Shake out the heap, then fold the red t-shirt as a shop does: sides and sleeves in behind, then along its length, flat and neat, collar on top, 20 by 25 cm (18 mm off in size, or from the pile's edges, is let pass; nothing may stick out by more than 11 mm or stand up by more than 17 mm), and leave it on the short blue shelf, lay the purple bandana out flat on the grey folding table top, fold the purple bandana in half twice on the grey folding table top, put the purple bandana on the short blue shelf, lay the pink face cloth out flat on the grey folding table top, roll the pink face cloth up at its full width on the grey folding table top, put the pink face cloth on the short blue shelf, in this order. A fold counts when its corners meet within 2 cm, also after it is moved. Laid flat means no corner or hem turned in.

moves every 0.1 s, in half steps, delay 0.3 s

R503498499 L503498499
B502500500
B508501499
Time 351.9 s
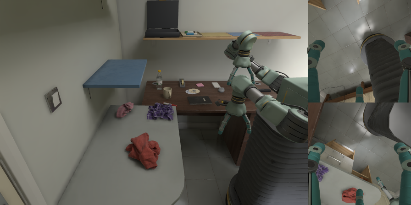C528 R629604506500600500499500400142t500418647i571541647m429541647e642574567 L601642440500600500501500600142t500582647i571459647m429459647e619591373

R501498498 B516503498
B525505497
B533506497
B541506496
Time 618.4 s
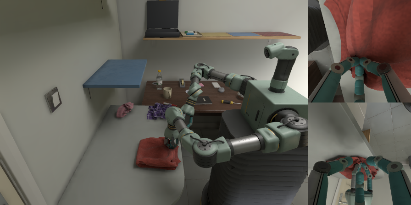C528 R543673483461583460555485417033t500476647i521512647m479513647e589608571 L525687455498600509410502456002t500508648i506497649m490494649e551631384

hold
L502490496503500499500
L502482496504500500500
L500470496509500500500
L500462496511500501500
L499458493512500500500
L499456493514500499500
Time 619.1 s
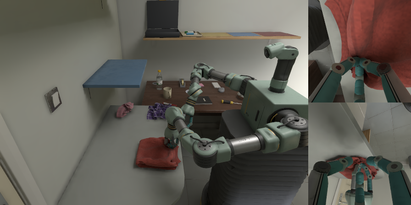C528 R543673483461583460555485417033t500476647i521512647m479513647e589608571 L525686455498600509410502456000t500507648i506498648m491495648e551631384

L496456491516502500500
L496456491519502499500
L492458489519500499500
L491458488521500500500
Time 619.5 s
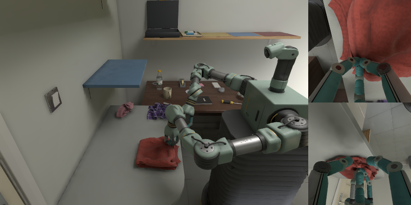C528 R543673483461583460555485417033t500476647i521512647m479513647e589608571 L525680455498599516410505456000t500506648i506498648m491495649e551629380

L488460489521500500500
L486460488519500499500
L487466491517500498500
L489474492513500498500
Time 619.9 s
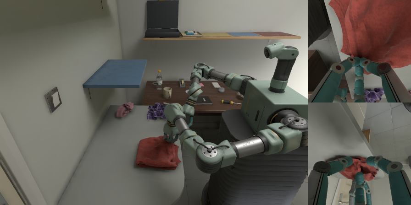C528 R543673483461583460555485417033t500476647i521512647m479513647e589608571 L524673454499596526410510457000t500506648i506498648m491495649e552629375

L496484495
L499490497504500500500
R503498499 L501494498502500501500
hold
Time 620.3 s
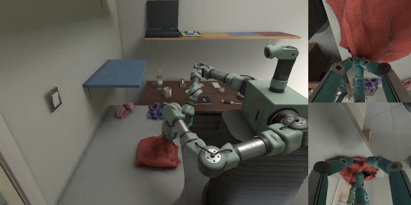C528 R543673483461583460555485417033t500476647i521512647m479513647e589608571 L521667453500593536410516459000t500506648i506498648m491495649e553629371

hold
hold
hold
L503496495502500501500
L500492491
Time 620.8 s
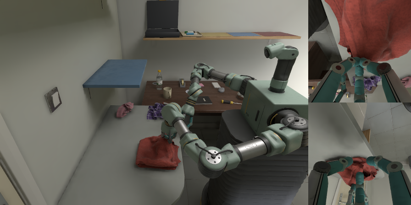C528 R543673483461583460555485417033t500476647i521512647m479513647e590608571 L521666453500593538410516459000t500506648i506498648m491495649e553629370

L500486484506500501500
L497482480506500501500
L496478477509500500500
L495478477509500500500
L496478475509500500500
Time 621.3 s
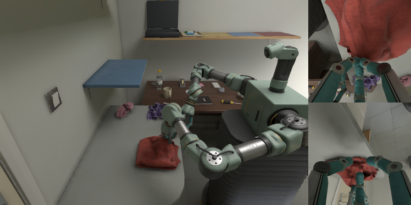C528 R543673483461583460555485417033t500476647i521512647m479513647e590608571 L520665451499592539410516459000t500506648i506498648m491495649e554629369

L497480476509500500500
L495482479509500500500
L497486485
L499490490504500500500
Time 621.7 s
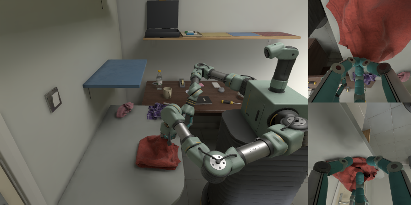C528 R543673483461583460555485417033t500476647i521512647m479513647e590608571 L519662447499590544410518460000t500506647i506498648m491495649e555629365

hold
hold
hold
hold
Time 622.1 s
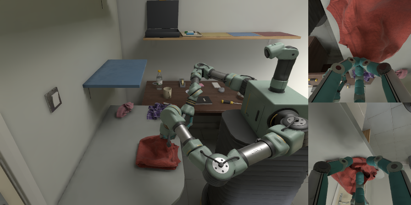C528 R543673483461583460555485417033t500476647i521512647m479513647e590608571 L518660445499588547410520461000t500506647i506498648m491495649e556630362

hold
R502498496503496504500t500499500i501501500m499500500 L502496501
R501498494504490509500t500494500i505503500m495503500 L499494502
R501498489508484515500e492496493 L498492504
R500496487509478521500m496502500e491496491 L495490504501500503500
R499496486512476525500e490496490 L494488506
R497496485513474526500e488500489 L493488505
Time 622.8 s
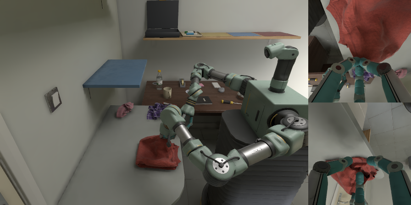C528 R543673483461583460556487418036t500474647i522513647m478513647e589608571 L518660445499588547410520461000t500506647i506498648m491495649e556629362

R499496486513474526500e488496489 L494488506502498501500
R500498484513474526500 L494488506
R500498484512474525500 L494488506
R500498484512474525500 L494488506501500503500
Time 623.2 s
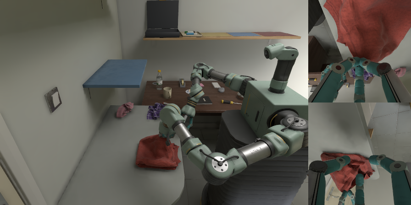C528 R542673481456580459568500426044t500470647i526515647m474515647e588608570 L517658446498588547410519461000t500506647i506498648m491495649e555629363

R499498486512474525500 L494488506
R499498486512474527500 L493488505501500503500
R499498486512474527500 L493488505
R499498486511476526500 L493488505502500501500
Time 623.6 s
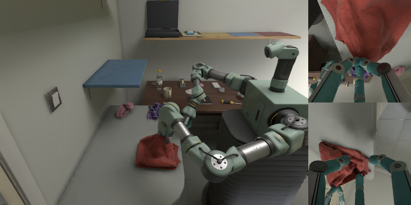C528 R541673478451576458577516438044t500470647i526515647m474515647e586608568 L515657447497588548410519460000t500506647i506498648m491495649e555627364

R499498486512476525500 L494488506503500504500
R500498484512474525500e498524499 L494488506
R500496484513474526500e502542505 L494488506
R500496484513474526500e512576511 L494490506502498501500
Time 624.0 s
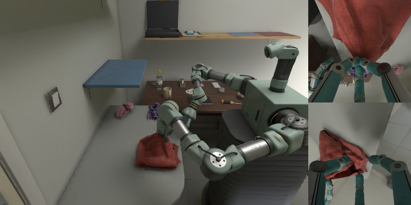C528 R541672476446571455582532452044t500470647i526515647m474515647e586609568 L514655448497588548410518461000t500506647i506498648m491495649e554626365

R499496486512474525500e520594513 L494488506
R498498487512476525500e522598510 L494488506
R499500490509480521500e521584507 L495490504
R500498491508484518500e517566502 L498492504501500503500
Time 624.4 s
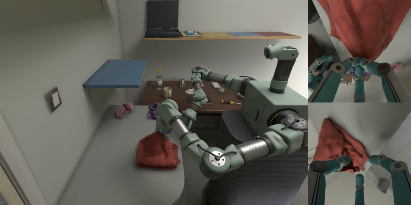C528 R540672473443567452582547467044t500470647i526515647m474515647e586615568 L512654450495587549410517461000t500506647i506498648m491495649e554626367

R501496494505490512500
L501496498
L502498496500500500500
hold
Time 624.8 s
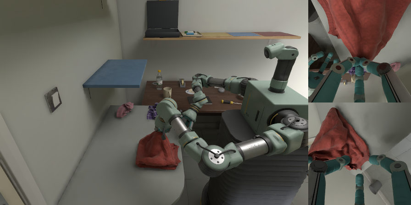C528 R540672472441563449579557480044t500470647i526515647m474515647e589630570 L511652451495587549410517460000t500506647i506498648m491495649e553625368

hold
L503496499
hold
hold
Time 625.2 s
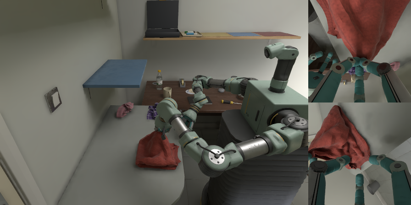C528 R539672471441562448578561483044t500470647i526515647m474515647e590632570 L511652451494587550410517460000t500506647i506498648m491495649e553625368

L503496499
hold
L503496499
hold
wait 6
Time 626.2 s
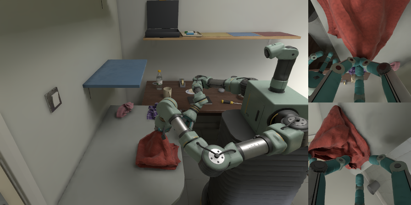C528 R539672471441562448578561483044t500470647i526515647m474515647e590632570 L511652451494587550410517460000t500506647i506498648m491495649e553625368

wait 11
R497494494499498502500
R490490485501496503500
R480486473502492505500
R474484465501490507500
R469486460501488507500
R467488459500488509500
R467490459501486510500
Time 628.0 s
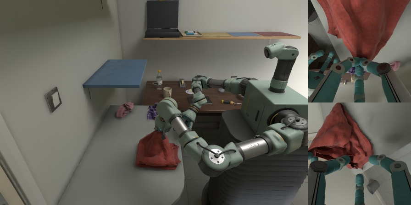C528 R537671469441561447577562485044t500470647i526515647m474515647e589631569 L511652451494587550410517460000t500506647i506498648m491495649e553625368

R466492461501486510500
R466492461501486510500e472496471
R465494460501486510500e472496469
R465496460501488510500e472496469
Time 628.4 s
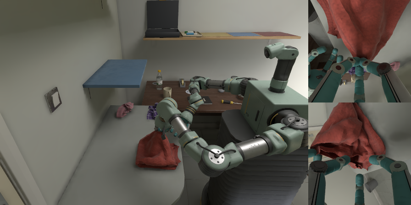C528 R531669462442558443575566491044t500470647i526515647m474515647e584631564 L511652451494587550410517460000t500506647i506498648m491495649e553625368

R465500460501492510500e472504464
R466506463501500507500e473512462
R467514464501506507500
R470522468502508505500
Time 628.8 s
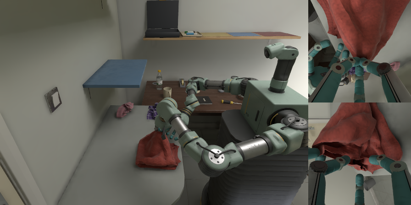C528 R525669455444555439572570498044t500470647i526515647m474515647e579631559 L511652451494587550410517460000t500506647i506498648m491495649e553625368

R472526469502510505500e492570457
R479520472e511614454
R486518483501506503500e531644455
R493512496e533614468
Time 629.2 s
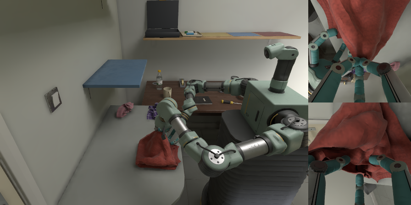C528 R519671450440554440569573497044t500470647i526515647m474515647e575634553 L511652451494587550410517460000t500506647i506498648m491495649e553625368

R497506501500502500500
hold
R502498501
hold
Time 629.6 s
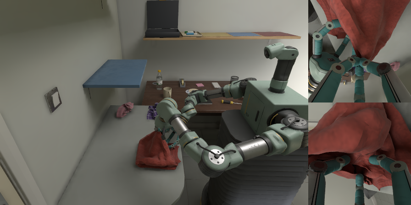C528 R516675447438553442568573495044t500470647i526515647m474515647e578653546 L511652451494587550410517460000t500506648i506498648m491495649e553625368

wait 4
R502496501
hold
hold
R509494505t500497500i503501500m497502500 L502496501
R517492511501500498500 L502496501501500498500
R526486523m498501500 L501494503
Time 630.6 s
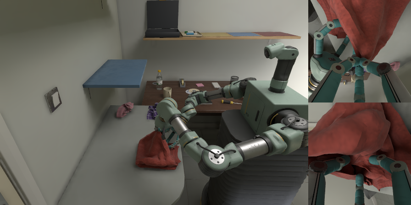C528 R516675447438553442568573494044t500470647i526515647m474515647e579655545 L511652451494587550410517460000t500506648i506498648m491495649e553625368

R532484529502500496500 L500494504500502496500
R534482534505498496500 L500494504
R535482535505498496500 L498494504500502496500
R534480537505498496500 L498494504
